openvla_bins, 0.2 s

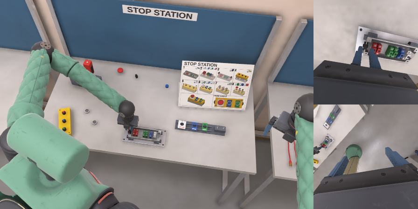R 427 125 970, -2 54 84, 80 51 -31, 110. L -158 137 1646, -1 54 84, 99 14 -7, 21. Base. Camera 1525, 2 -54 -84

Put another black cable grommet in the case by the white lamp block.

128 128 128 128 128 128 255 130 104 133 128 122 118 78 128 128 128
